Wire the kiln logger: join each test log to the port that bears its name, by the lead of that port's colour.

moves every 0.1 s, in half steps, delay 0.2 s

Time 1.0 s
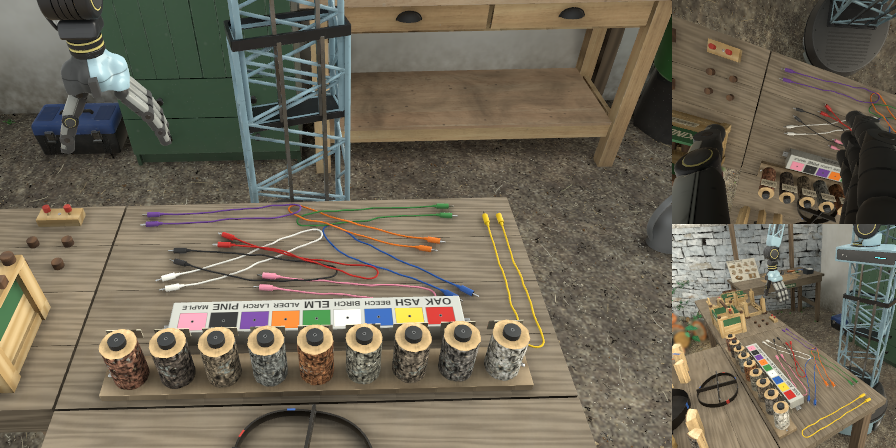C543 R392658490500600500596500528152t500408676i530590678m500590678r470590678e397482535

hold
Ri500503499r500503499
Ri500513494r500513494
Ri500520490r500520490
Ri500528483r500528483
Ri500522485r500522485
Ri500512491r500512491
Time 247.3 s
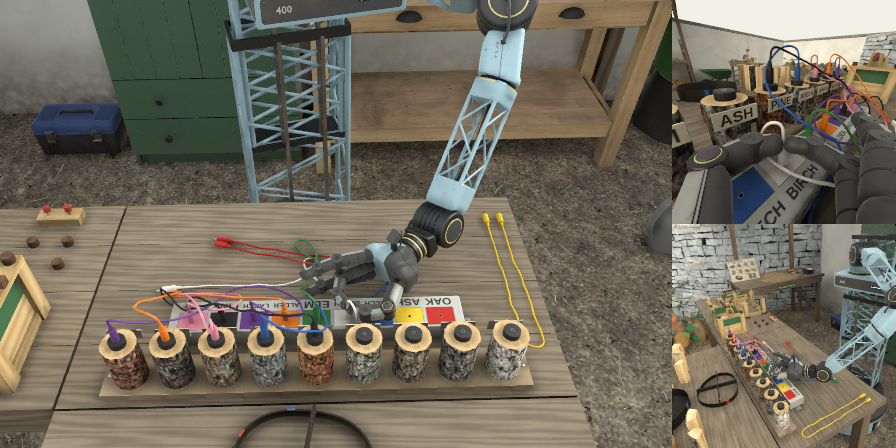C543 R503714427430512430429500571000t500487657i530598675m500510660r470599674e586620546

R500500500t500489501i500511491m500512501r500509493
Rt500492501m500504501r500506495
Rt500495500i500504496
Rm500498500r500501499
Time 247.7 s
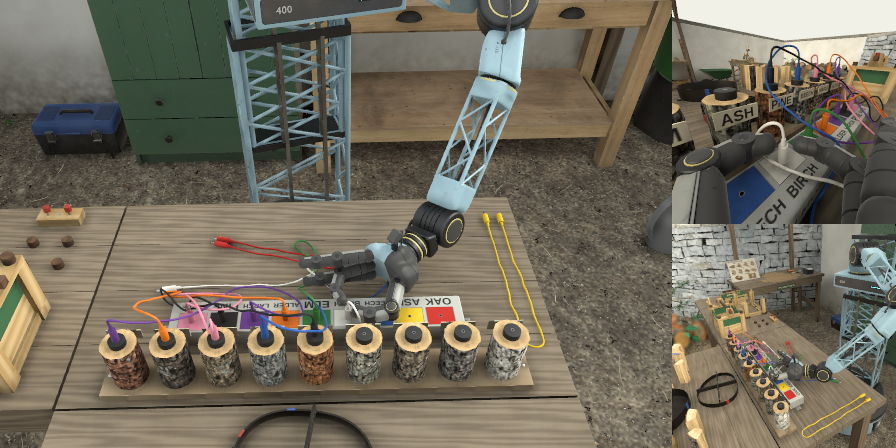C543 R503714427430512429429500570022t500477658i530621660m500522660r470622659e586620546

Ri500504496
R500500500t500500501
Ri500505496
R506498507t500501501
R518492518t500502500i500503497
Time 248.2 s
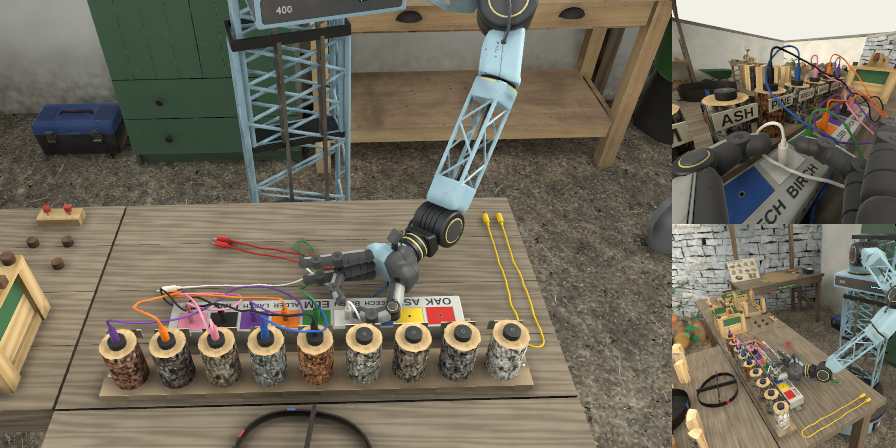C543 R503714427430512429429500570026t500473658i530622660m500522660r470624657e586620546

R536486537502500499500t500502500
R558480562503500497500t500502500
R565476573510502491500t500502500e536426558
R553480568520502484500e527408542
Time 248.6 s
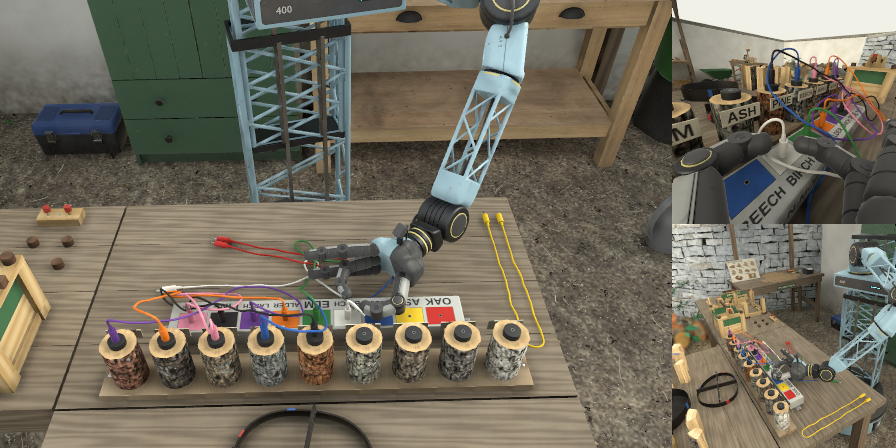C543 R507712431430513429429500570024t500474658i530625656m500522660r470624657e588617549

R540486557529504477500e515380514
R534490553532504474500
R533492551534504473500
R531488549536502473500
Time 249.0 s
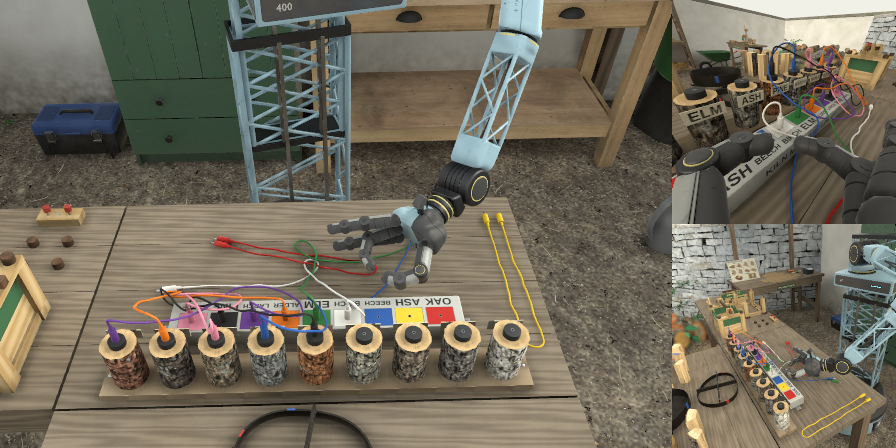C543 R518709444432525431429499570023t500476658i530625656m500522660r470624657e594598558

R526492545535502471500
R524494545535502471500
R524496547535502471500
R524496545535502471500
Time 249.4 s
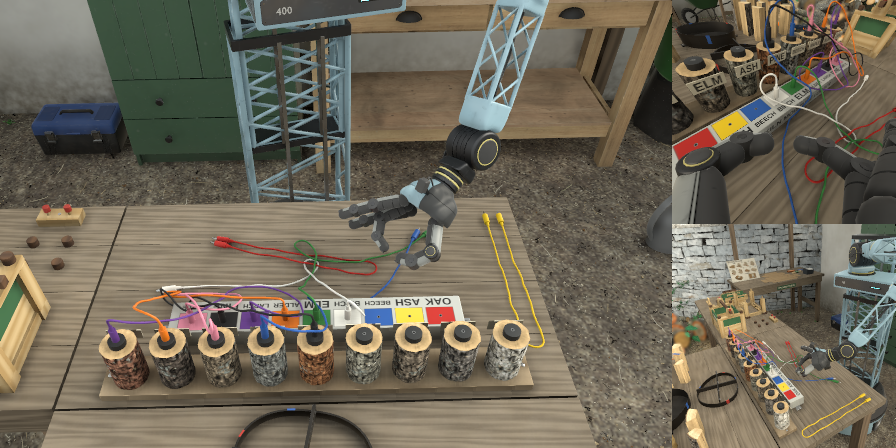C543 R526708457440557444429495571023t500476658i530625656m500522660r470624657e590570552

R521496544535502471500e405388411
R519496538531502472500e405408415
R516498533528502475500
R513502532525500478500
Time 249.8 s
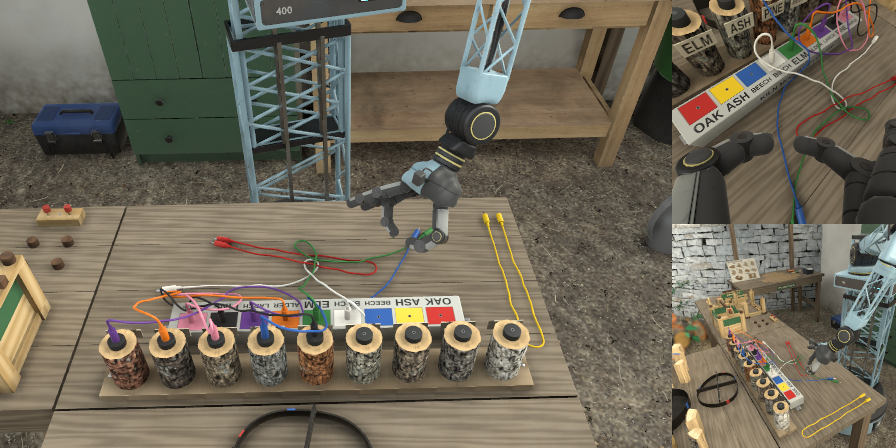C543 R532707467454580461429492570023t500476658i530625656m500522660r470624657e575546538

R513500530523500479500
R513500532525500478500
R515502529525500478500
R512504526524500481500
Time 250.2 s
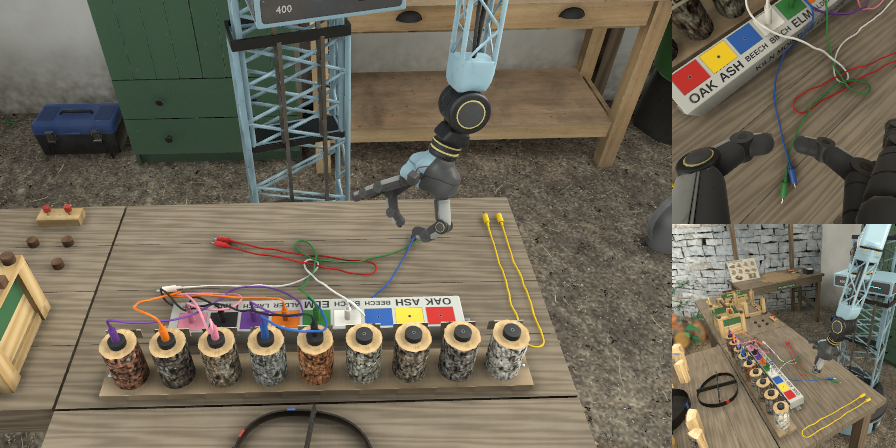C543 R536708475467591476427492568023t500476658i530625656m500522660r470624657e557533525

R512506528522500481500
R513506530521500479500
R512506528521502479500
R512508528523500479500e390512438
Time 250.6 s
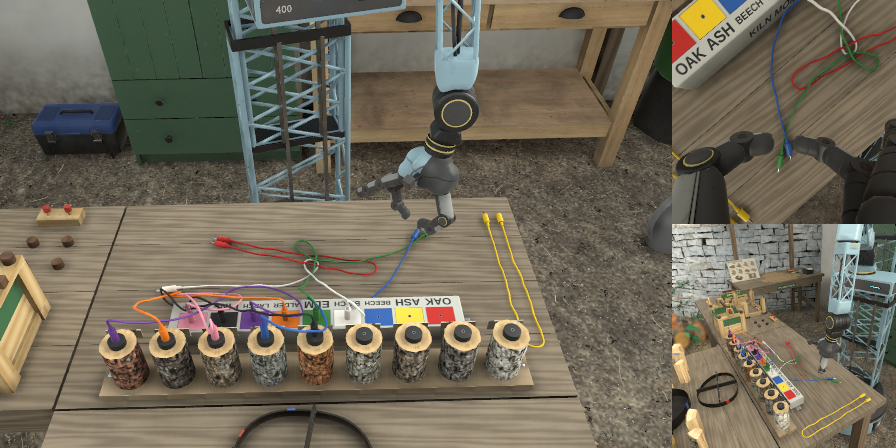C543 R540708482480598491426491566023t500476658i530625656m500522660r470624657e536528510

R518526541524500476500
R524546553526500474500
R518552539519500480500
R506544513
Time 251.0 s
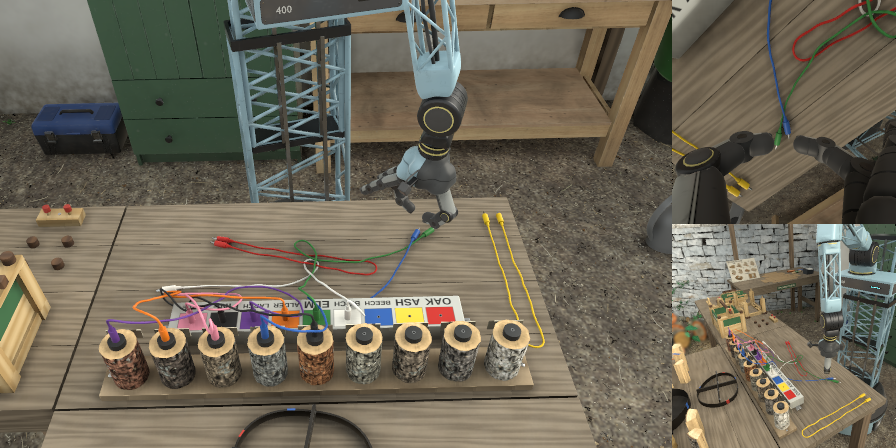C543 R544711489495600506424492565023t500476658i530625656m500522660r470624657e516531498

R501526504e481530478
Re486512489
hold
hold
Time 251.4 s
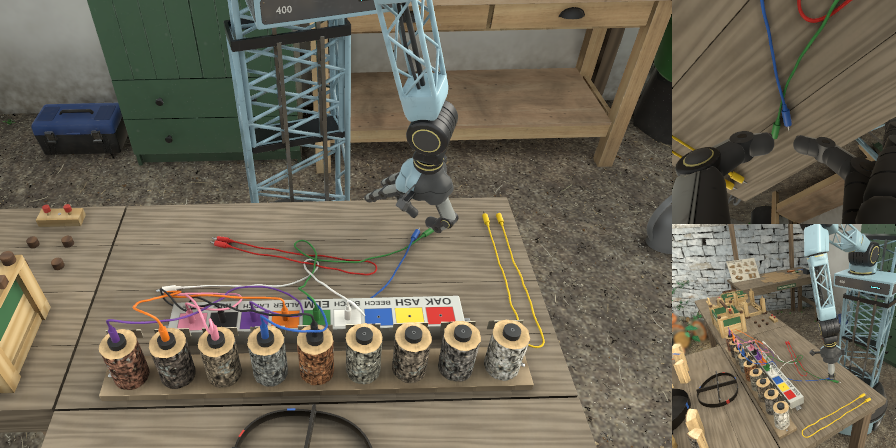C543 R547719495503599515424493564022t500476658i530625656m500522660r470624657e507541489

R501504510500492500500
R497508518500482500500
R496512522500464500500
R498514523498446501500e528510504
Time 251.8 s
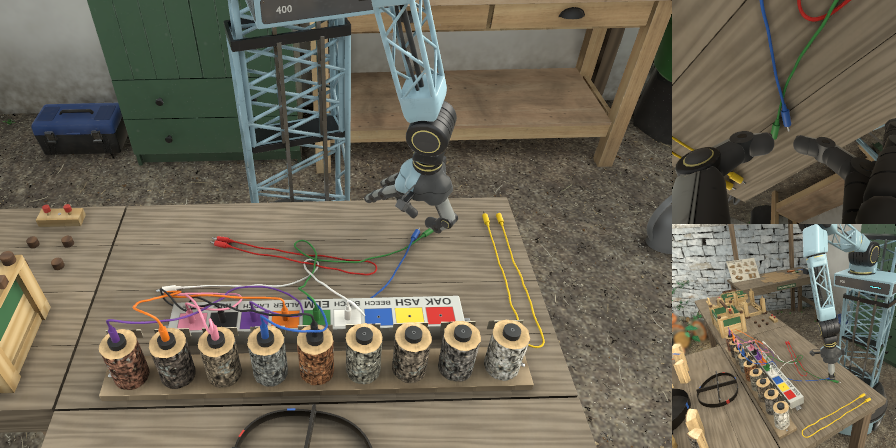C543 R546720495503599515422493563022t500476658i530625656m500522660r470624657e507542489

R500516521498436501500e530512504
R501516518500434500500e521516500
R500516515502434501500e513520496
R499518511502440501500e510524493
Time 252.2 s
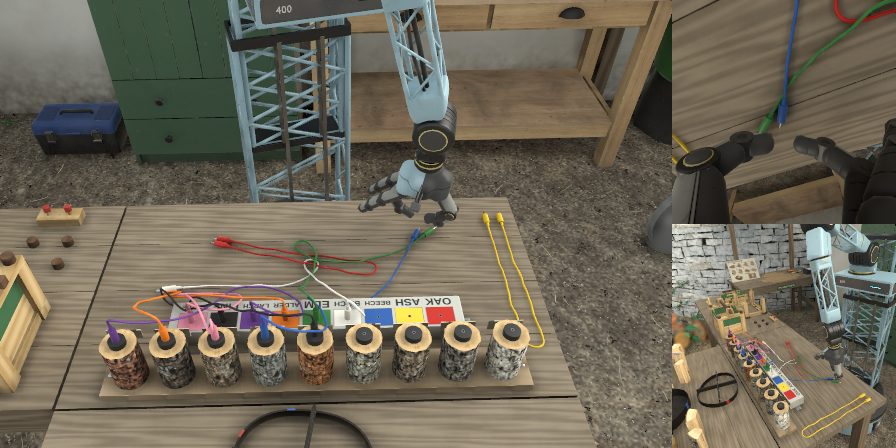C543 R546722500499599514407494537022t500476658i530625656m500522660r470624657e511544489

R500526508502458501500
R498534507500480500500
R499528504500494500500
R499516502
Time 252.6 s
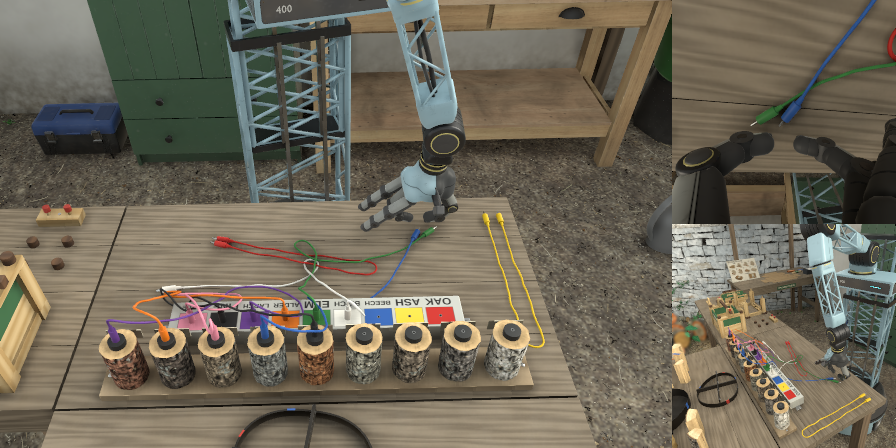C543 R546727503491599514401493489022t500476658i530625656m500522660r470624657e514550488

R496506493
R491502484
R490500480
R490500480
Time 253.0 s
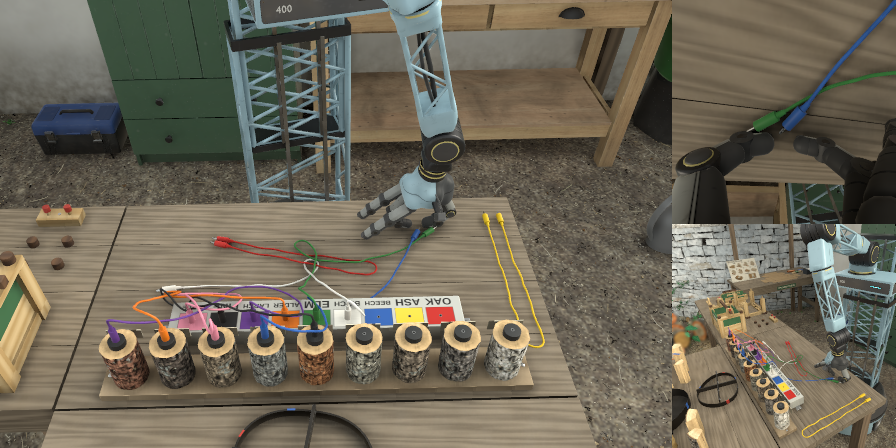C543 R545732503491599513401493486022t500476658i530625656m500522660r470624657e515553487

R488500487500502500500
R483500492500504500500
R479500494500504500500
R479500494500504500500t500501499
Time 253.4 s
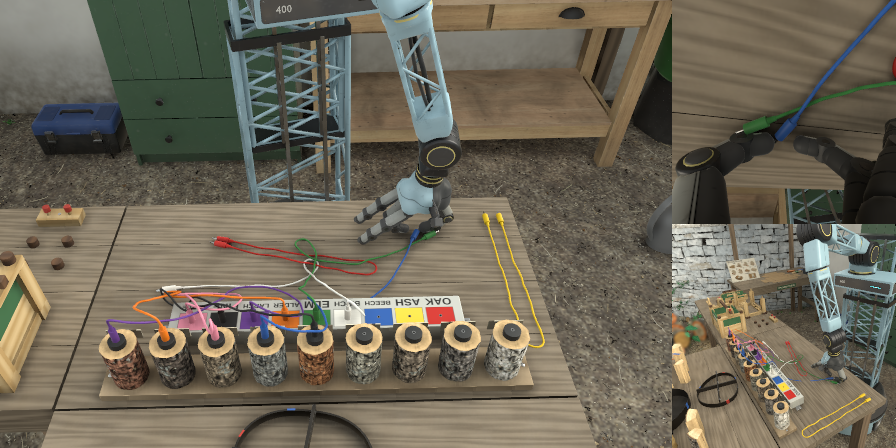C543 R543732499491599514401493486022t500476658i530625656m500522660r470624657e511554485

R480500495500506500500
R480500495
R480500495500504500500
R482500495500504500500
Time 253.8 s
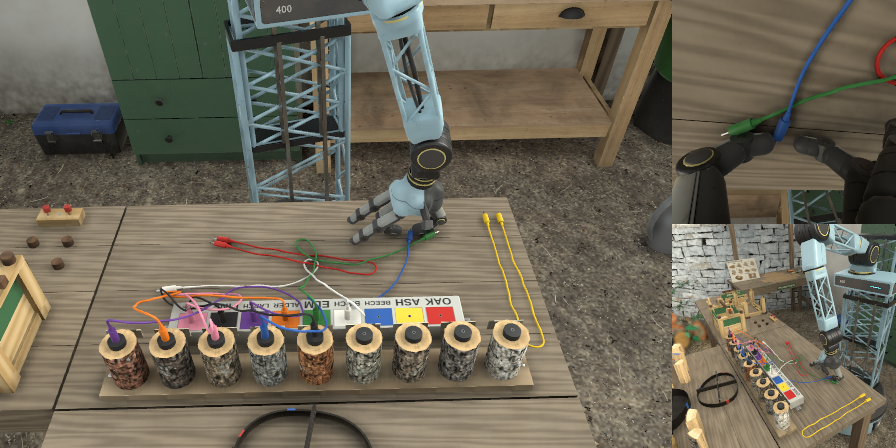C543 R539732498492599514401493490022t500476658i530625656m500522660r470624657e508553485

R488500495500504500500
hold
hold
hold
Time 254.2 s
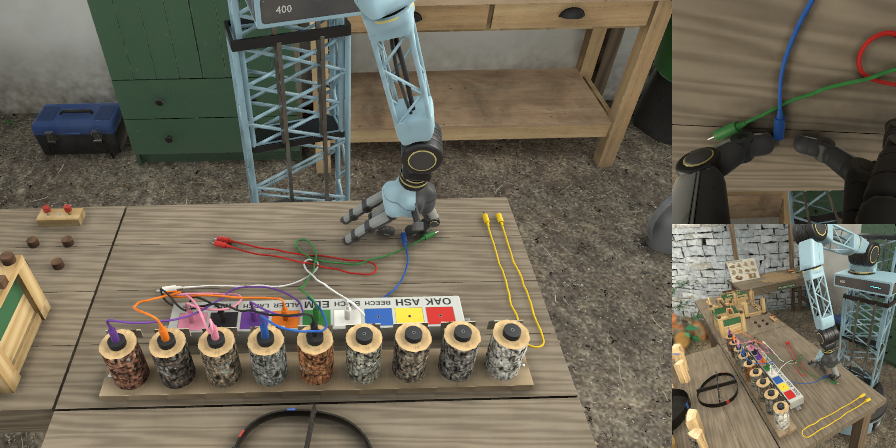C543 R535732497492599514401493493022t500477657i530625656m500522660r470624657e505553484

hold
hold
R495500489500498500500
R490500480500496500500
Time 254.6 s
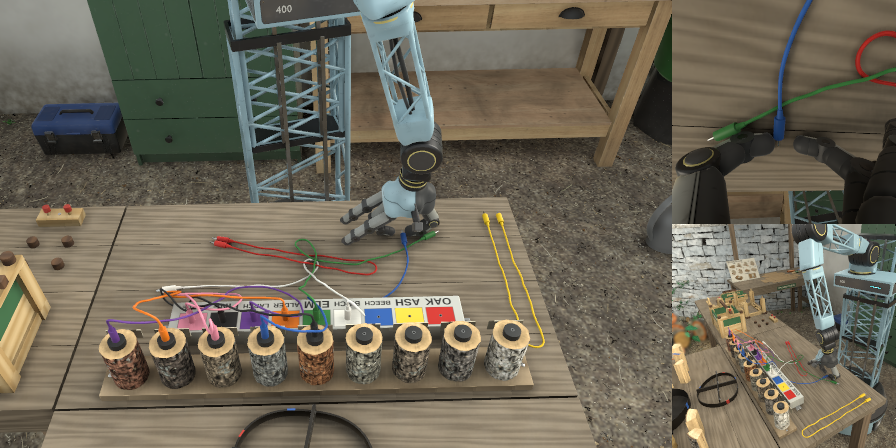C543 R535732497492599514400493493022t500477657i530625656m500522660r470624657e505553484

R489502478
R492506481
R497506490
Rt500499501
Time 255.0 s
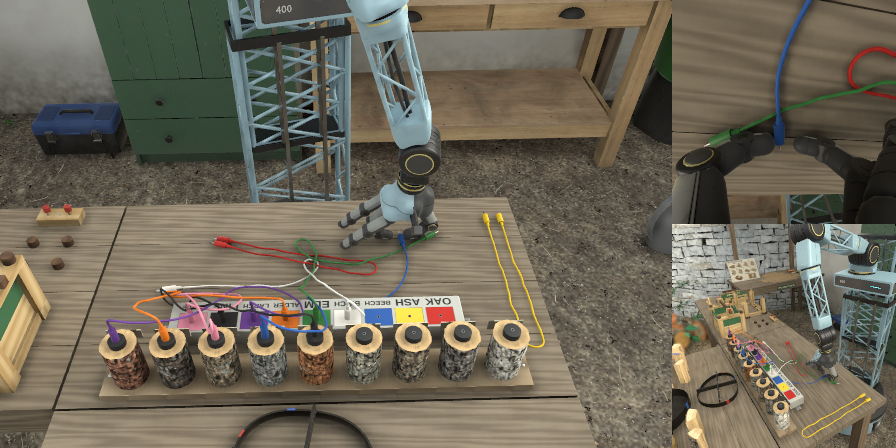C543 R534732493492599514401493491022t500477657i530625656m500522660r470624657e501554483

hold
Rt500498502
hold
Rt500498503
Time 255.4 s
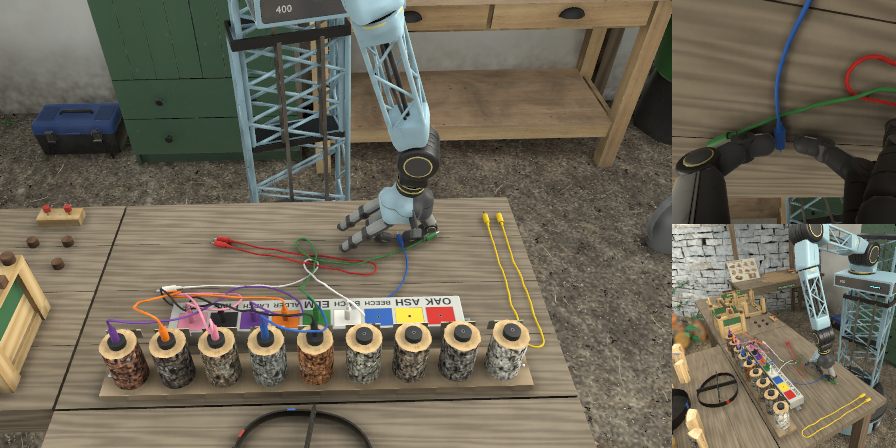C543 R533732492492599514401493491021t500477656i530625656m500522660r470624657e500555482

hold
Rt500497503
R498504499
R500504492500492500500t500497503
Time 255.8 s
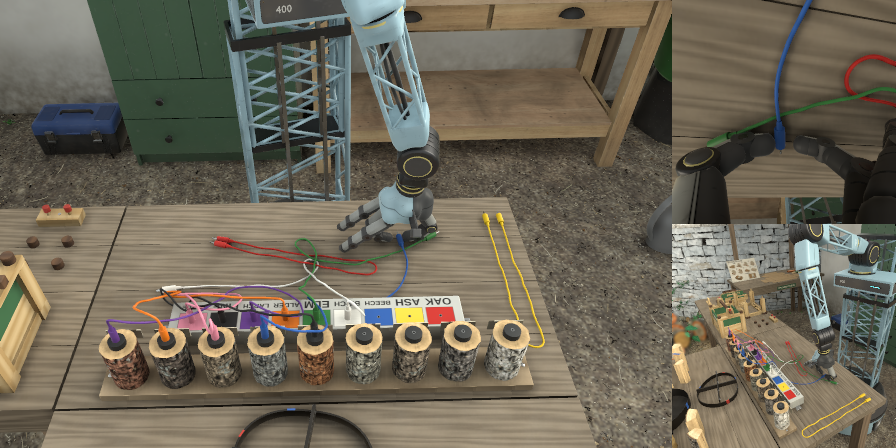C543 R533732492492599514401493491021t500477657i530625656m500522660r470624657e500554482

R500502485500482500500t500499502m500499500e502504499
R500504487501486502500t500503501m500496500e506504500
Rt500505500m500495500e504506499
Rm500495500
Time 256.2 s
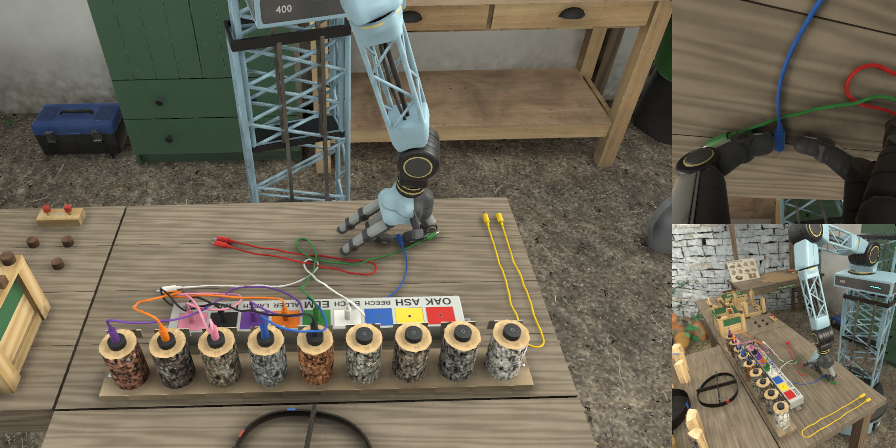C543 R533732491492599513401494485022t500477658i530625656m500522660r470624657e500554482

Rt500503500m500495500
Rt500503500m500495500
R498504501m500495500
Rt500503501m500495500
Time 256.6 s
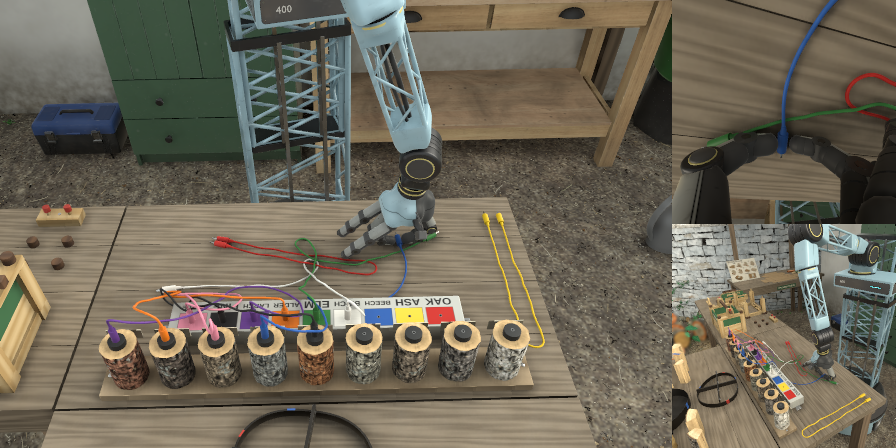C543 R534732490491599513402493483012t500481657i530625656m500516660r470624657e500555482

Rt500504498i500497502m500491495r500498502
Rt500512493i500493506m500479486r500493506
Rt500520488i500493506m500469477r500493506
Rt500520488i500492506m500470477r500492506
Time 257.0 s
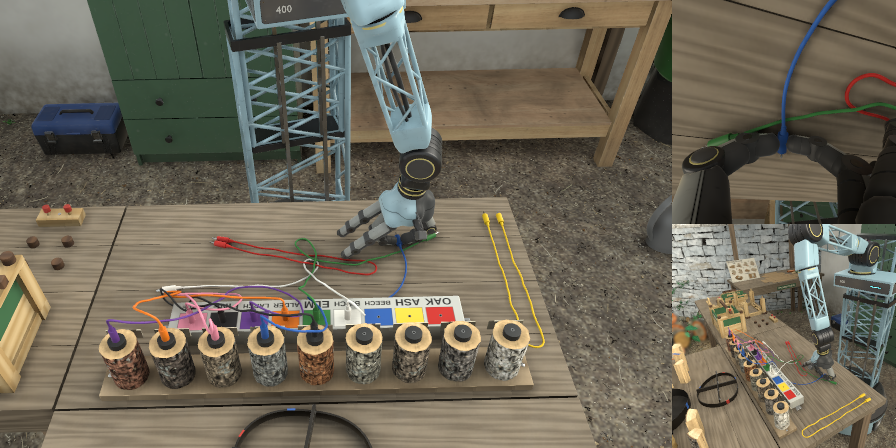C543 R534732490491599513402493483007t500483657i530624657m500512660r470624657e500555482

Ri500492506m500470478r500492506
R500502500500498500500i500492506r500492506
Ri500492506m500469477r500492505
Rt500520488i500492505r500492505
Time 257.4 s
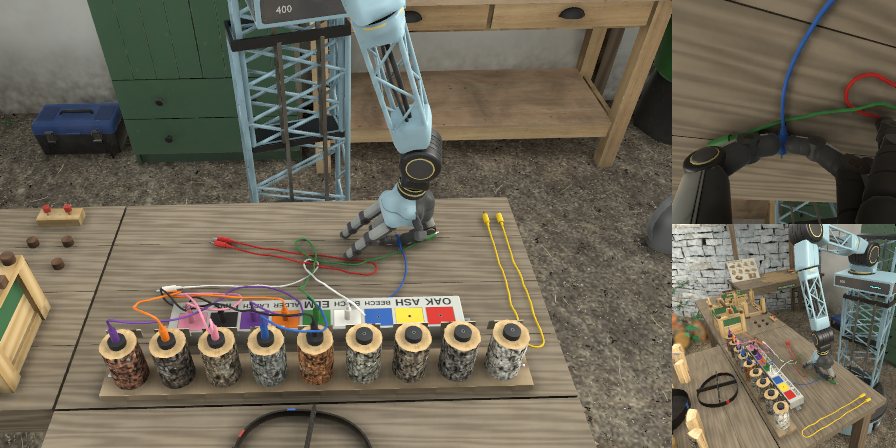C543 R533732490491599513402493483004t500484657i530618662m500511659r470615665e500555482

Ri500492505r500492505
Ri500492505r500492505
R501504502t500520487i500492505m500468476r500492504
R501500502
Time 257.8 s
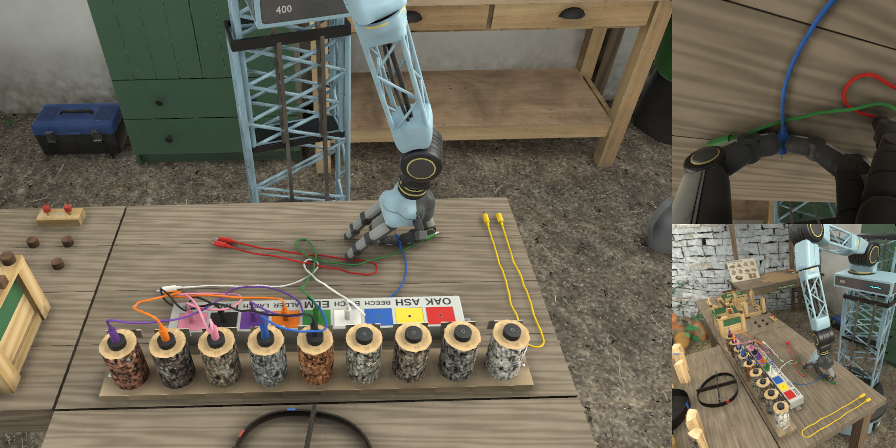C543 R533732490490599513402492482004t500484657i530615664m500511660r470605671e501555483

R501484502
R501462498498502501500i500492505r500496502
R498436480486510510500i500492505
R495422462475518522500t500518489i500492504m500470479r500497501
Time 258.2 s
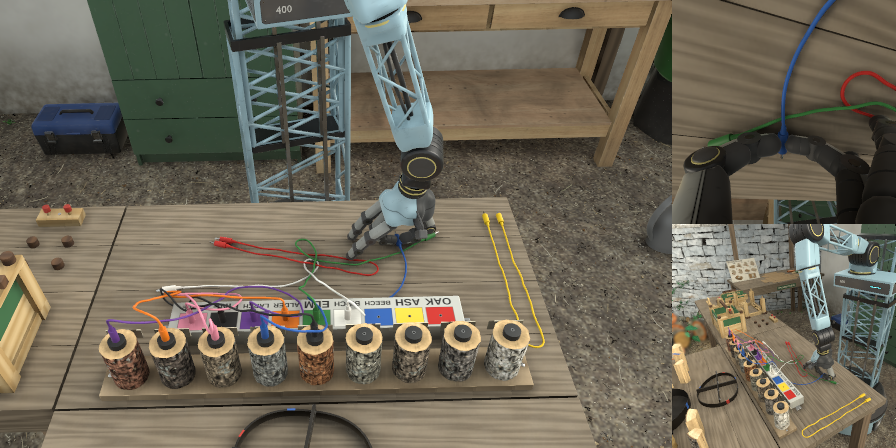C543 R533731490490599513402492482004t500484657i530611667m500511660r470598675e501553483

R498438457468522526500t500520487i500493504m500468476e589440555
R497462455464522527500i500494503e578474540
R493474454462524528500i500495503e564498525
R494476450456524527500i500495503e552514514
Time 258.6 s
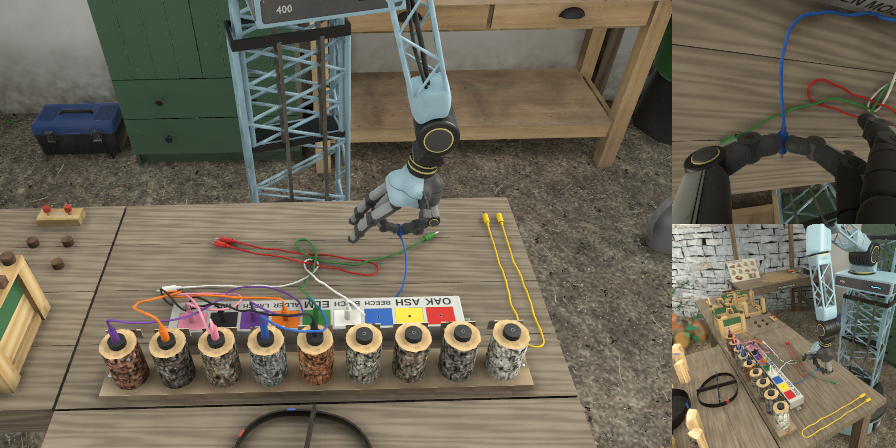C543 R533718484481598502402481493003t500484657i530602672m500511660r470594676e513539492

R497478447450524527500e550528508
R495480441445524526500e576536519
R493482433437526527500e606548534
R494480429429524527500e620568540
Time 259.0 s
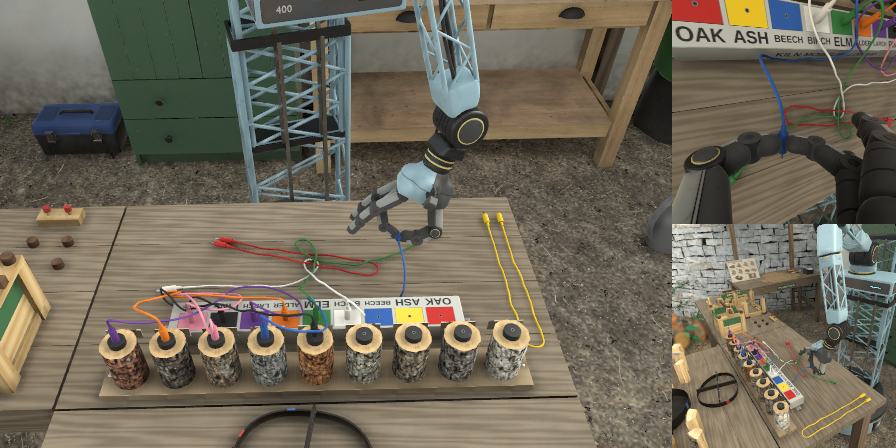C543 R531712473461590479408464518003t500484657i530596675m500511660r470594676e523541495

R492482423422522525500
R489486418419516522500
R485490421420510517500
R486494423423506514500
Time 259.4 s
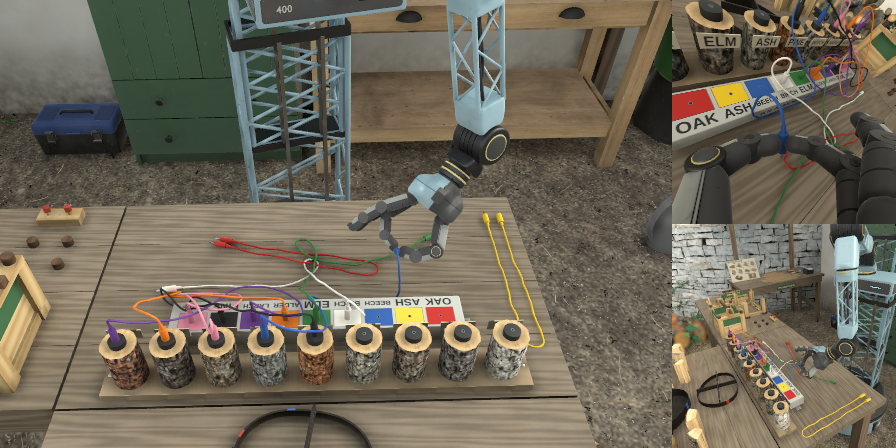C543 R528707456438559449424467556003t500484657i530595676m500511660r470594676e545553502

R478508419437502512500
R469524413457500508500
R467532430476498505500
R474532460
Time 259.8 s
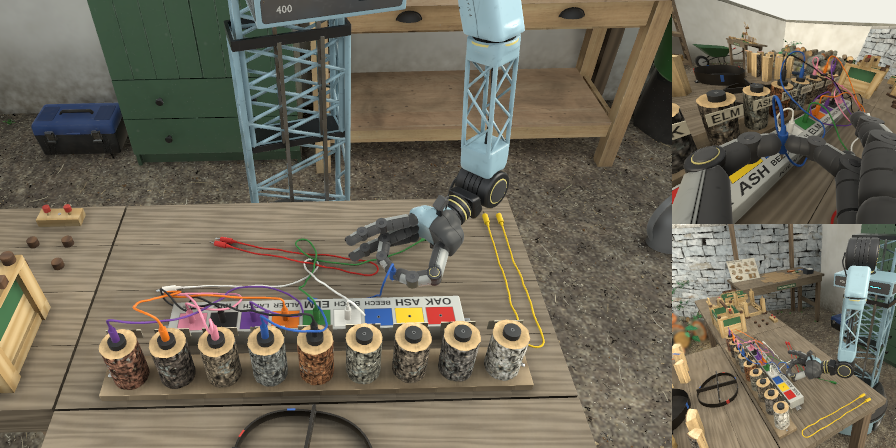C543 R525705441430525433430491571003t500484657i530595676m500511660r470594676e559578507

R485524486
Ri500499500
Rt500517490i500497501m500472481r500498501
Rt500514492i500493503m500477485r500493503
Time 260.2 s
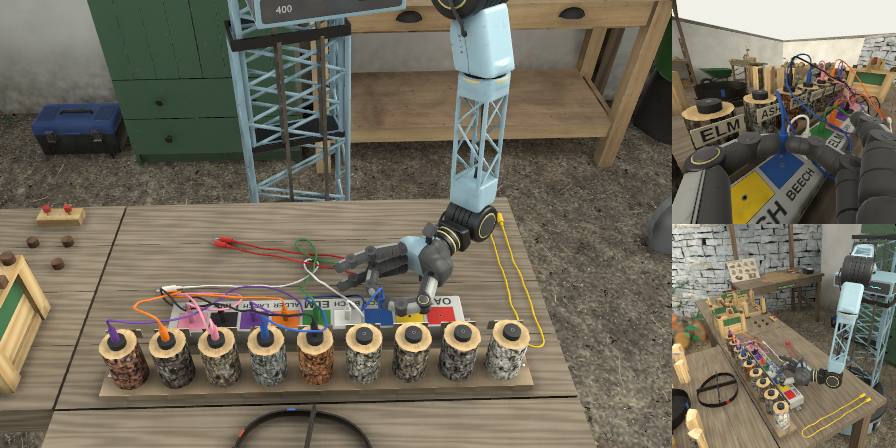C543 R519711428429512430430500571003t500484657i530595676m500511660r470594676e557590504

Rt500511494m500482489
R500502500498500501500t500510495i500498501m500483490r500498501
R500504500495500504500i500502499r500503499
R500508500493500506500i500504498r500504498
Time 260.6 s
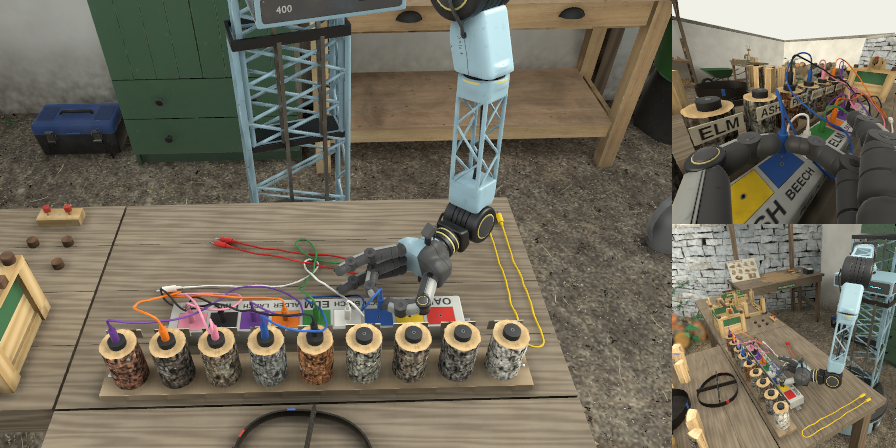C543 R519711428430513430429500571004t500484658i530591678m500511660r470590678e557591504

R500508500495500506500
R498508501497500503500t500512493i500503499m500481488r500503499
R498508501t500514492m500478486r500503499
R498510499t500516490m500475483
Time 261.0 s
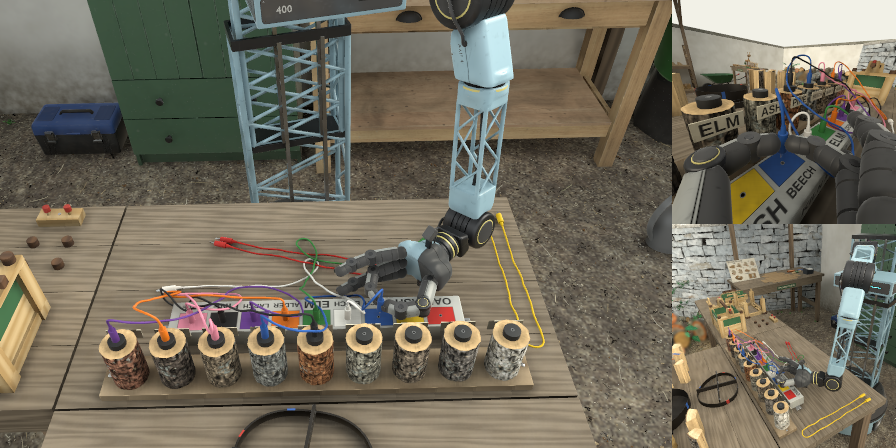C543 R519713428429508430430500571004t500484658i530592677m500511660r470592677e558595505

R497510497t500518489i500501500m500472480
R495510497t500520486m500469476
R498510501t500521486m500467475
R503508503
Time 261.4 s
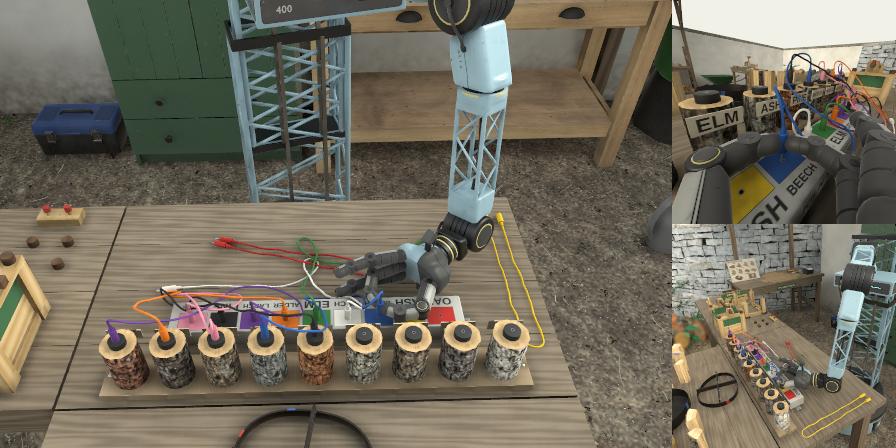C543 R519714428429507430430500571004t500484658i530594677m500511660r470595676e558598505

R503510503
R502510501
R502514501
R502518501
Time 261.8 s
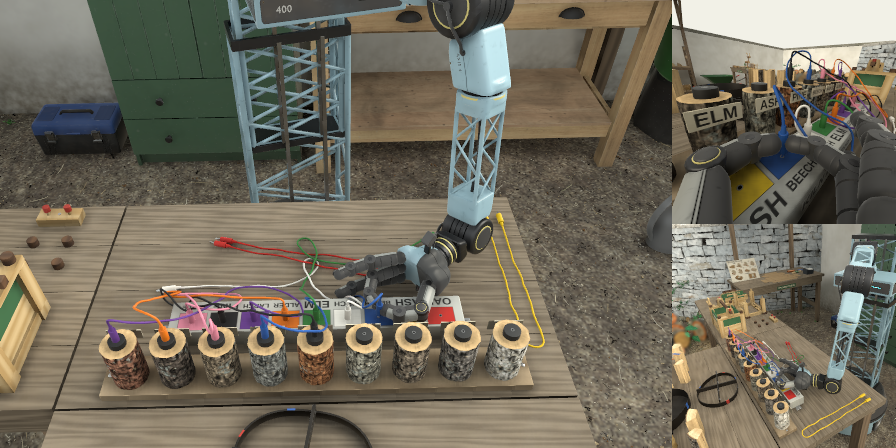C543 R519716428429507430430500571003t500485658i530595677m500511661r470595676e558599505

R500500500
hold
hold
hold
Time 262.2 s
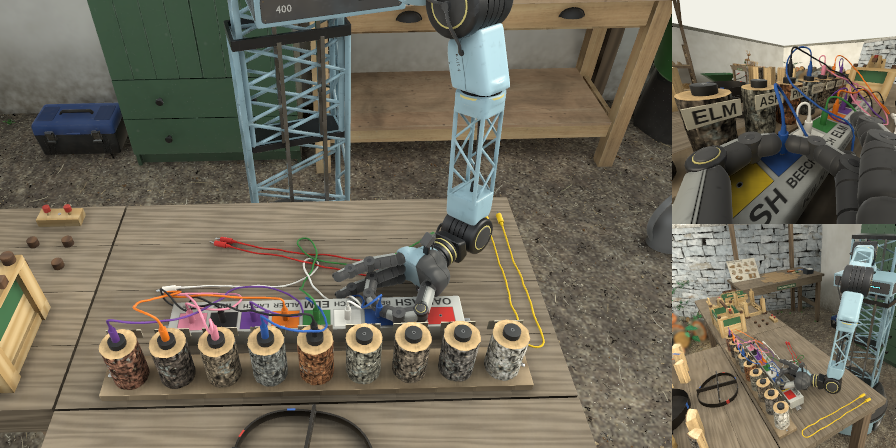C543 R519717428429509430429500571003t500485658i530595677m500511661r470595676e558599505

R502500499
hold
hold
R502504499
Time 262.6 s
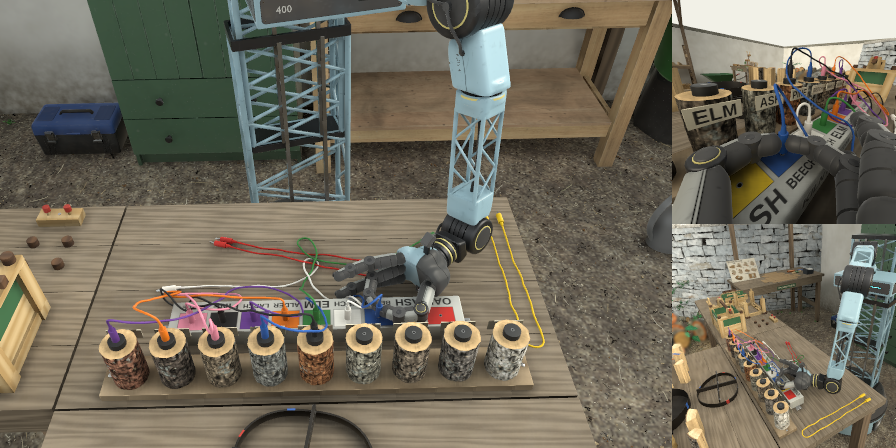C543 R519717428429508430429500571003t500485658i530595677m500511661r470595676e558599505

R502508501
R502510501
hold
hold
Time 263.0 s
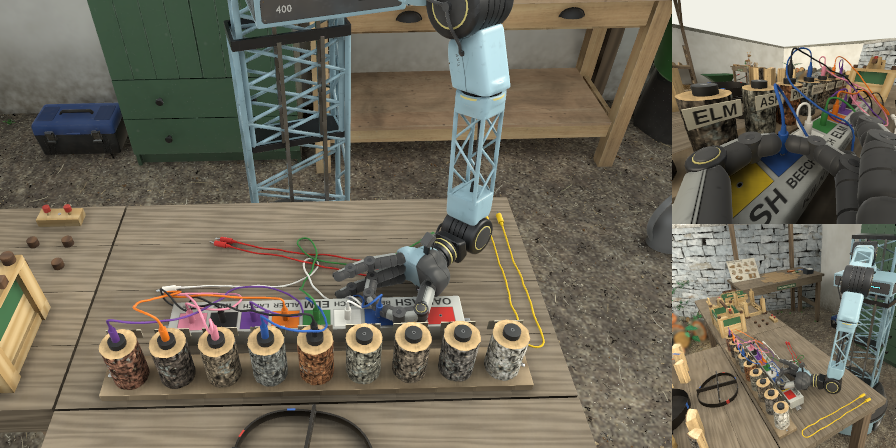C543 R519717428429508430429500571003t500485658i530595677m500511661r470595676e558599505

hold
R502504501499500502500
R502498501498500501500
R502496501t500519487i500502499m500469476r500502499
Rt500511493i500513493m500481487r500512493
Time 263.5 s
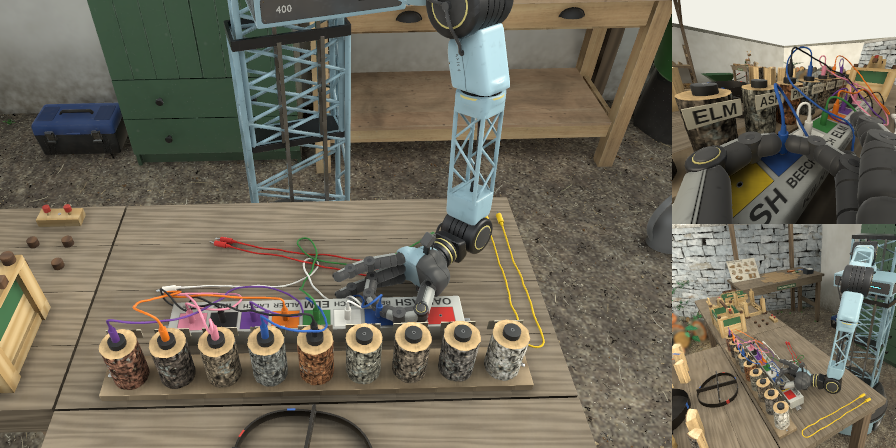C543 R519717428430509429429500571003t500485658i530595677m500511661r470595676e558599505

R502496499t500500498i500523486m500499496r500521488
Rt500495500i500519488m500507499r500520488
Rt500494500i500516489m500508499r500516489
R500500500500500500500t500494501i500511491r500511491
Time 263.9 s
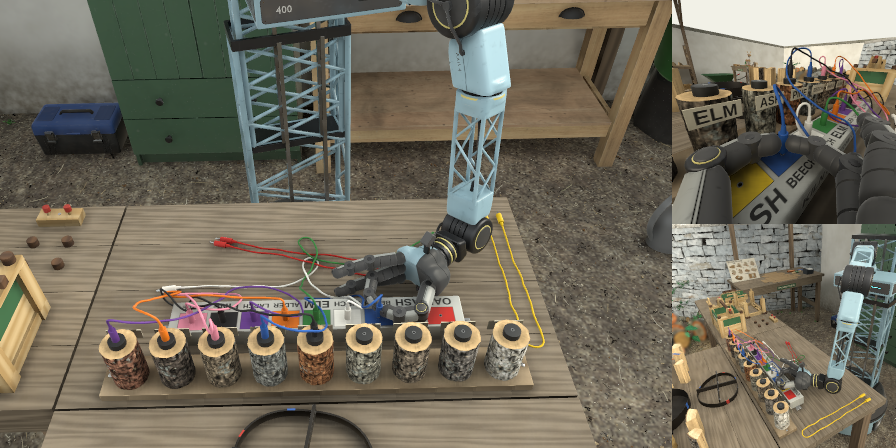C543 R519717428430508429429501571004t500484658i530606671m500512661r470606670e558599505

Rt500497500m500503500
R498500501t500499500
R498498501m500499500
R500492500
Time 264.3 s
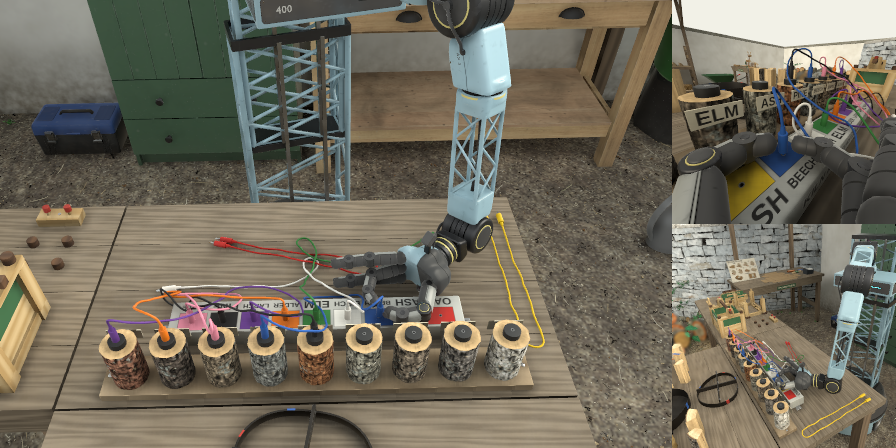C543 R519716428430508429429501571017t500479658i530622659m500519660r470622659e558599505

R500490500t500501500
R499488498
R497488497504500499500
R497488497505500496500
